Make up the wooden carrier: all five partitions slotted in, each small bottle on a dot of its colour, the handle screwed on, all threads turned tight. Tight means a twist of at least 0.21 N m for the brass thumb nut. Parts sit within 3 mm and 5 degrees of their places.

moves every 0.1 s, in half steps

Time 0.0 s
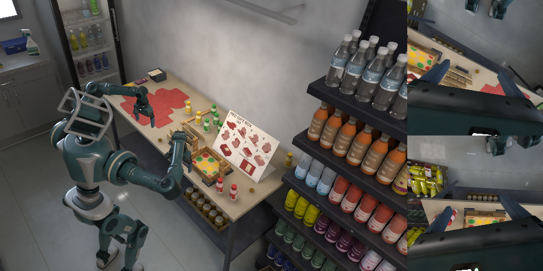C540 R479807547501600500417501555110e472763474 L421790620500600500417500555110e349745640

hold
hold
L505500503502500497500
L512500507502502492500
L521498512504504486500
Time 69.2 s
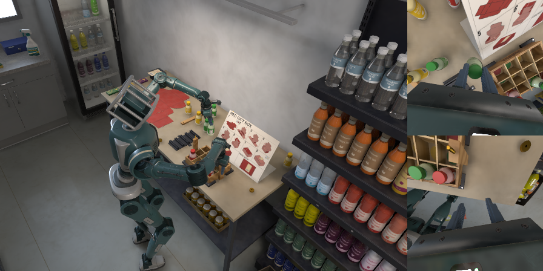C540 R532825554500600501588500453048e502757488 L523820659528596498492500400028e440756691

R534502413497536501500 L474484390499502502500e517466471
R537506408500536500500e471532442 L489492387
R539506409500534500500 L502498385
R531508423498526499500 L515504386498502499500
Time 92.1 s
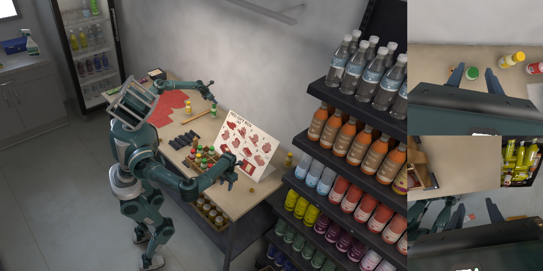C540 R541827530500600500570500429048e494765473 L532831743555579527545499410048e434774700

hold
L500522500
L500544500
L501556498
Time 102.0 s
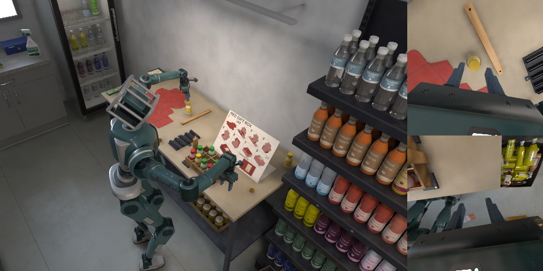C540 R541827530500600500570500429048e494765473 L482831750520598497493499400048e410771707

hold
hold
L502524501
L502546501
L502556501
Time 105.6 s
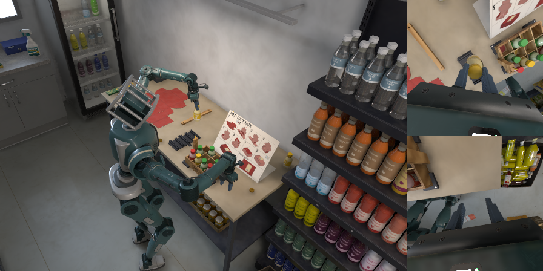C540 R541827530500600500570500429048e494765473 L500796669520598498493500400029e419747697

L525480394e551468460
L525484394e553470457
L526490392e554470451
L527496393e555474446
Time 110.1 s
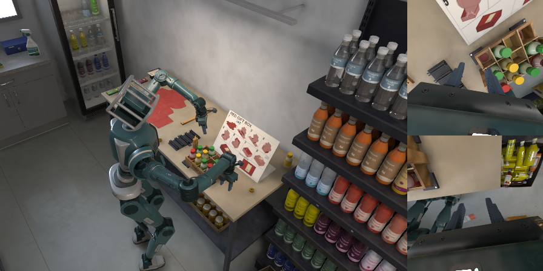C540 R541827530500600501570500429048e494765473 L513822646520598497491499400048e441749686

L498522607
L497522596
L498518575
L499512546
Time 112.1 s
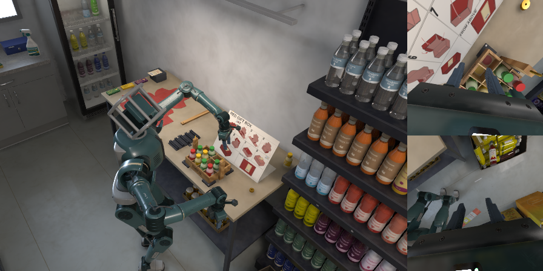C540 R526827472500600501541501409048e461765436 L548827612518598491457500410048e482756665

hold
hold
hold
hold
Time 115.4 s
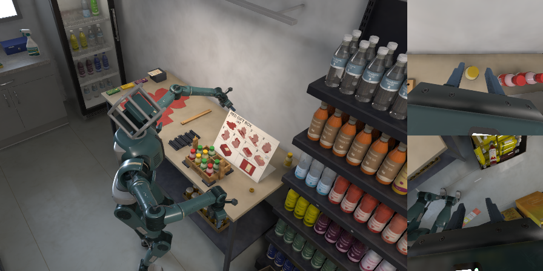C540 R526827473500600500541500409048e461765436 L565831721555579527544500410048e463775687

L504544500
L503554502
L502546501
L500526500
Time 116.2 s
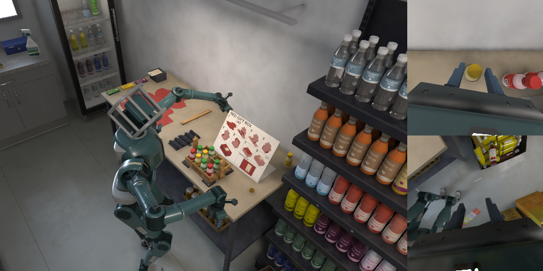C540 R526827473500600500541500409048e461765436 L565842721555579527544500410042e465779686

hold
hold
hold
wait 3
L498472499
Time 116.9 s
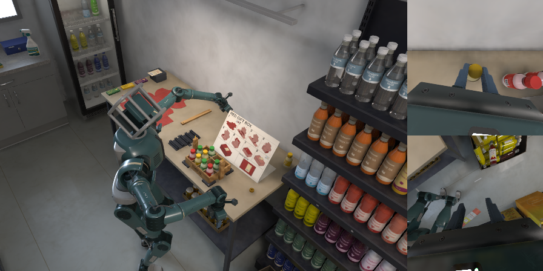C540 R526827473500600500541500409048e461765436 L565842721555579527544500410028e465779686

L498442496500504500500
L493420489500510500500
L485416482500514500500
L477416475500518500500
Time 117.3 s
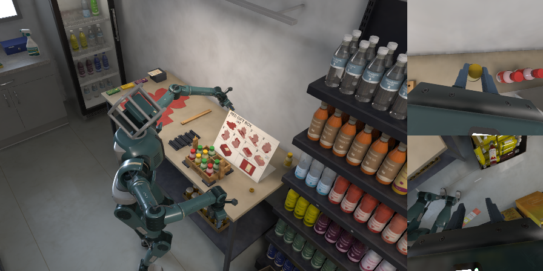C540 R526827473500600500541500409048e461765436 L564830720556579524540500408028e460775688

L472418468500520500500
L469424461500522500500
L468428456500524500500
L464432451498526499500
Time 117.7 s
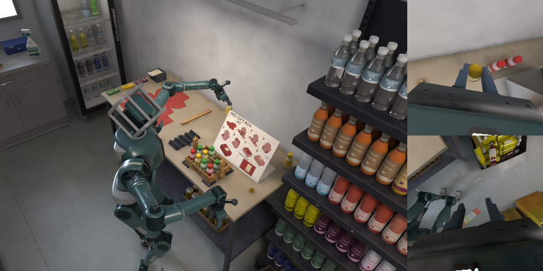C540 R526827473500600500541500409048e461765436 L557811712559579515524500403028e450773692

L461434447498528499500
L462438443500528500500e464496509
L463442437499528502500
L464448430499530502500
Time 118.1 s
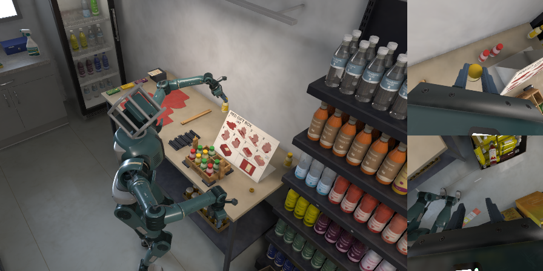C540 R526827473500600500541500409048e461765436 L550799702561579504507500400028e442772694

L466454427498532499500
L472456421498532499500
L476460419500532500500
L479466413500534500500
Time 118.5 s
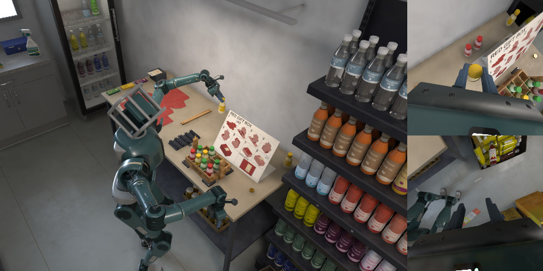C540 R526827473500600500541500409048e461765436 L542789684560579489481500402028e439773695

L481472413499534502500
L486476413499532502500
L489480412500532500500e510480494
L491484412498532499500
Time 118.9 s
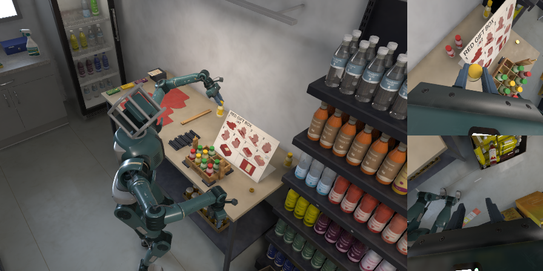C540 R526827473500600500541500409048e461765436 L539784666555579475458500409028e441770694

L491484412498532499500
L492490410500532500500
L492494410500532500500
L492498410500532500500
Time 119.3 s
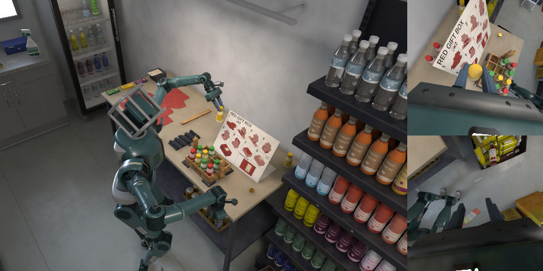C540 R526827473500600500541500409048e461765436 L537781647548579462439500421028e445767692

L492500410500532500500
L491506409498532499500
L489512408498532499500
L487518411500530500500e532484484
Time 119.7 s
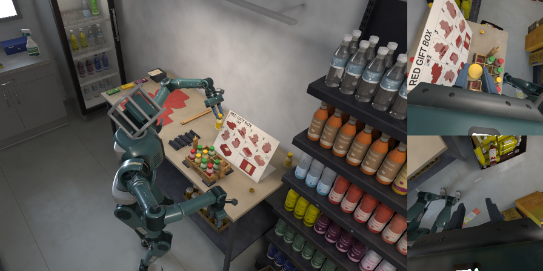C540 R526827473500600500541500409048e461765436 L535782630539579453424500435028e452764690

L483526414500530500500e530484485
L480536419500528500500
L476546426500528500500
L473556436500526500500
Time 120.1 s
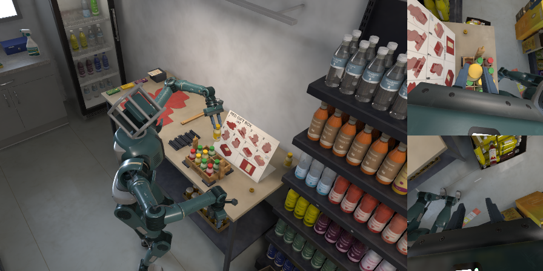C540 R526827473500600500541500409048e461765436 L530790610527579445411500455028e458762687

L472564444498526499500
L474572457498524499500
L477578468500522500500
L481584477500520500500e514520496
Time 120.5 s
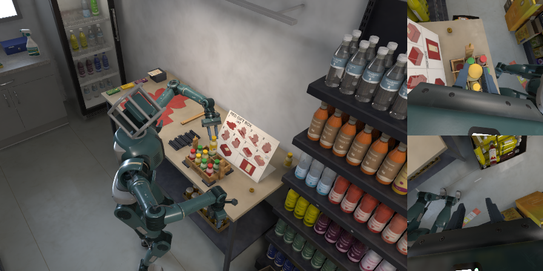C540 R526827473500600500541500409048e461765436 L525803601519579441405500470028e462767686

L484584484499518502500e514520496
L489574491499514502500
L495558497500510500500
L497534501
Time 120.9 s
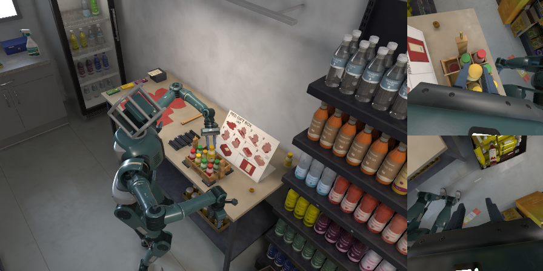C540 R526827473500600500541500409048e461765436 L522821598511579439402500482028e464771685

L500512500500502500500
hold
hold
L501508503
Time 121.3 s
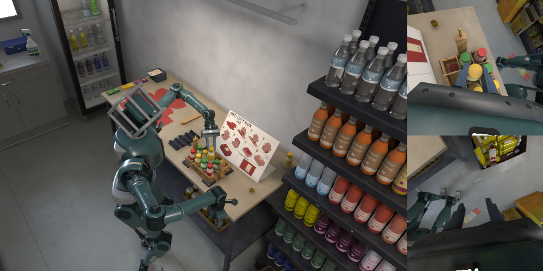C540 R526827473500600500541500409048e461765436 L522822598510579439401500483028e465772685

L502518504
L502524504
L500528500
L500540500
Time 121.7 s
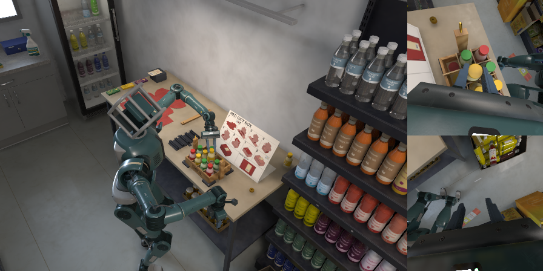C540 R526827473500600500541500409048e461765436 L523827599510579439401500483028e465774685

L500554500
L499558502
L499552502
L499532502e507504495
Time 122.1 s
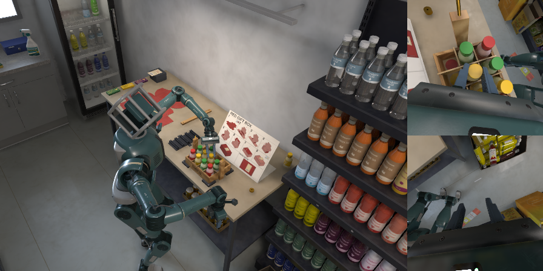C540 R526827473500600500541500409048e461765436 L523839599510579439401499483028e467778685

hold
hold
L500504500
L500504500502500501514
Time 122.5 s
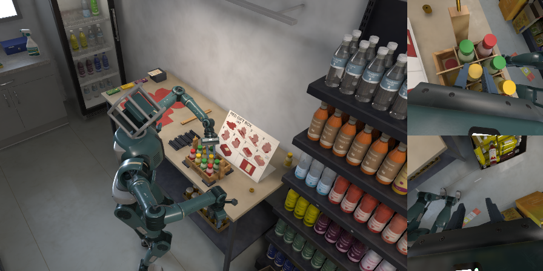C540 R526827473500600500541500409048e461764436 L523839599510578439401500483029e467777685

hold
hold
hold
L500494500
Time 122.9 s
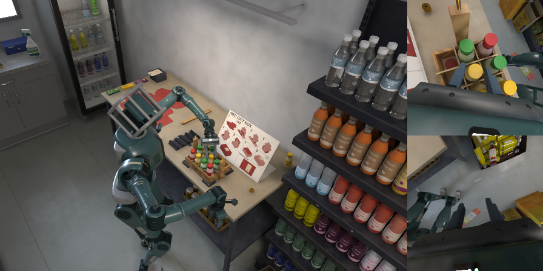C540 R526827473500600500541500409048e461765436 L523840599510579439401500483043e467777685

L499470502
L500444507498498499505
L504434528498494499500
L506436552498490499500
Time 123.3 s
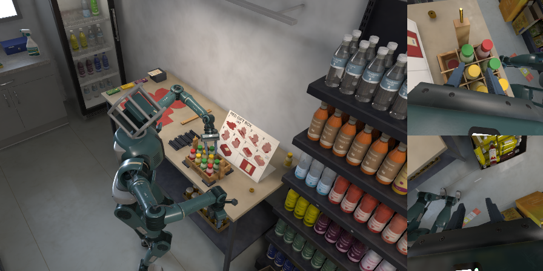C540 R526827473500600500541500409048e461765436 L523832600511578439402500482048e464775686

L509444572497486501500
L511454580497482501500
L512462583498480499500
L512464583498480499500
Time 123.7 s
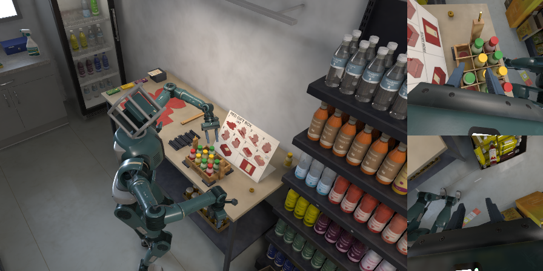C540 R526827473500600500541500409048e461765436 L525821615518578439404500471048e452775692

L512468586498480499500
L514470587498478499500
L516474588498476499500
L515478590497476498500
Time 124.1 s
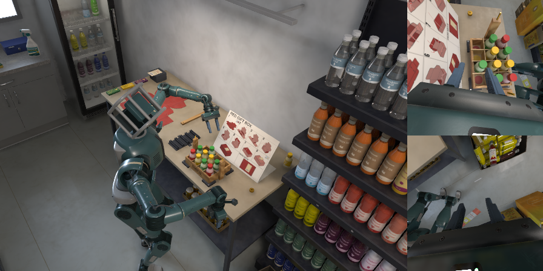C540 R526827473500600500541500409048e461765436 L528814636529576443411500454048e443777695

L517484591497474498500
L518488592498474499500
L523494592498474499500
L524498590497474498500
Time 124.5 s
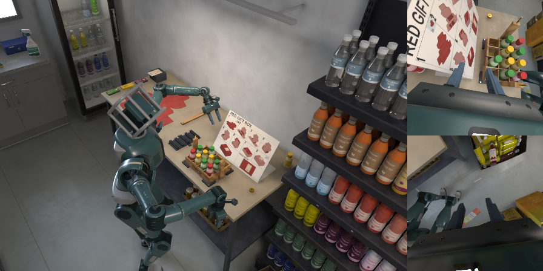C540 R526827473500600500541500409048e461765436 L533811655541575447421500439048e437779696

L528504591497472498500
L531510590499472497500
L537516587499474497500
L545518582499474497500
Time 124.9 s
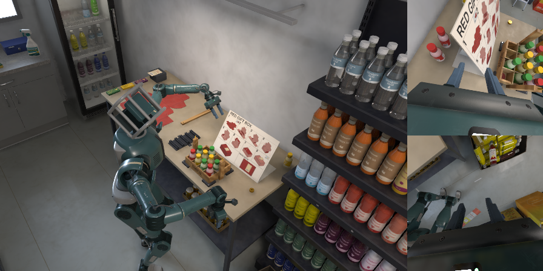C540 R526827473500600500541500409048e461765436 L539813674551573455434500424048e436780696

L553522575499476497500
Re500502500 L562524569499476497500e544486491
L572528556499476497500
L579526544500476496500
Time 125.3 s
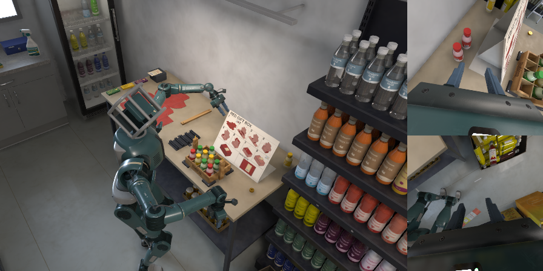C540 R526827473500600500541500409048e461765436 L550817687559572462447499415048e446778694

L582534527501478498500
L585534513501480498500
L587536498499482497500
L585536489499484497500
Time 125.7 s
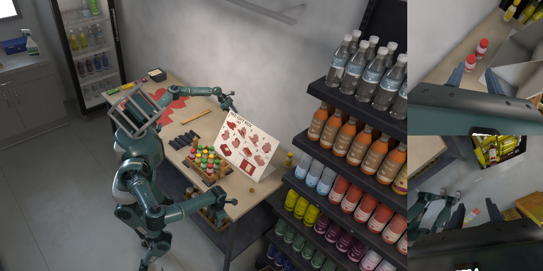C540 R526827473500600500541500409048e461765436 L570825692565570472461500408048e461779688

L572532484501488498500
L556524484501490498500
L531514490
hold
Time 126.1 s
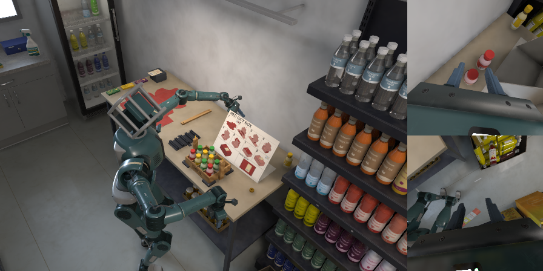C540 R526827473500600500541500409048e461765436 L581830689568570477468500405048e473781681

L501500498
hold
L501504498
L498524499
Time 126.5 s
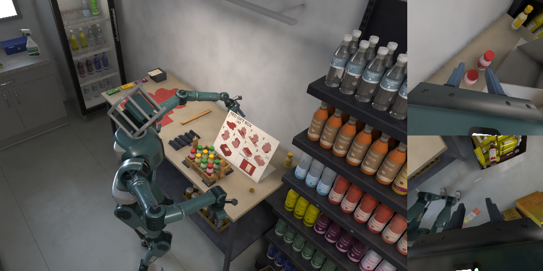C540 R526827473500600500541500409048e461765436 L582831689568570477468500405048e473782681

L498544499
L498554499
L501548498
L500530500
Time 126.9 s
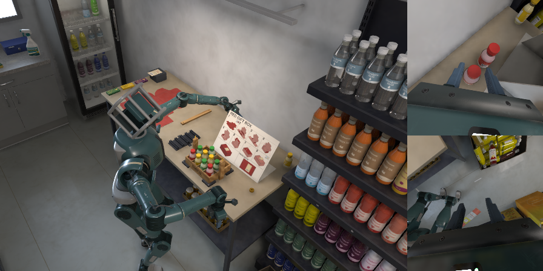C540 R526827473500600500541500409048e461765436 L581839688568570477468500405048e474786680

hold
hold
L500500500500500500478
hold
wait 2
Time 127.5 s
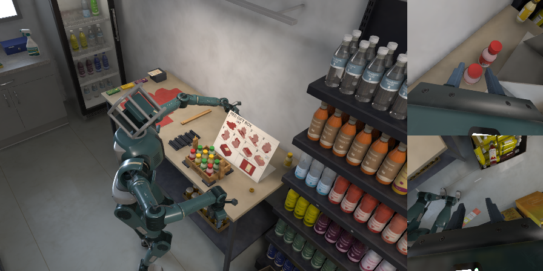C540 R526827473500600500541500409048e461765436 L581842688568570477468500405048e474787680

hold
hold
hold
hold
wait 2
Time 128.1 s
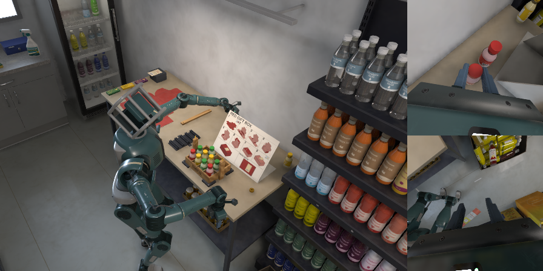C540 R526827473500600500541500409048e461765436 L581842688568570477468500405029e474787680

L497470501500502500500e497478505
L495440501500506500500
L481420505500512500500
L463420508500518500500
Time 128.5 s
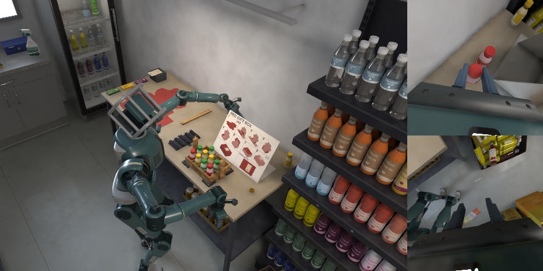C540 R526827473500600500541500409048e461765436 L581834689567570475465500406029e472782682

L447426508500524500500
L437434505498528499500
L432444497498530499500
L428456493500530500500
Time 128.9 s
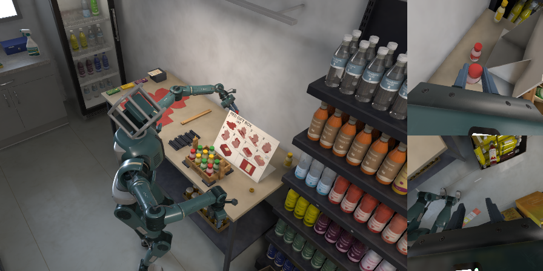C540 R526827473500600500541500409048e461765436 L567818690561570462447500415029e462777687

L425466486500532500500
L426474480500532500500
L427480474498532499500
L430486469500532500500
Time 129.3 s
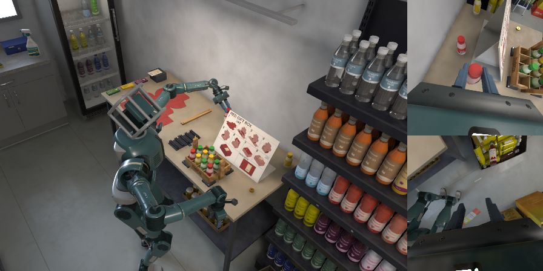C540 R526827473500600500541500409048e461765436 L554812687552570451432500427029e452777692

L433492463500532500500
L436494458500532500500
L439500453497530501500
L445502447497530501500
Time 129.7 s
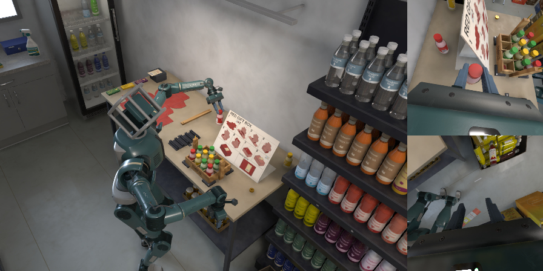C540 R526827473500600500541500409048e461765436 L538811678539570440416500446029e444779694

L450506443500532500500
L455508439500532500500
L458512436500530500500
L463514432500530500500
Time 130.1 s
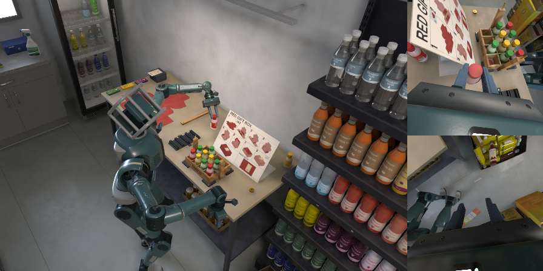C540 R526827473500600500541500409048e461765436 L528812666524570433406501467029e440780695

L465516429499530502500e504496498
L467516425499530502500e506492497
L472518421500530500500
L474520418500530500500
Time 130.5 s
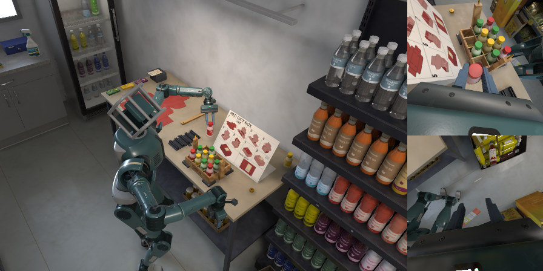C540 R526827473500600500541500409048e461765436 L521816650509570429401500488029e441779695

L476520414500528500500
L477520417500524500500
L481518429500520500500
L487514444500514500500
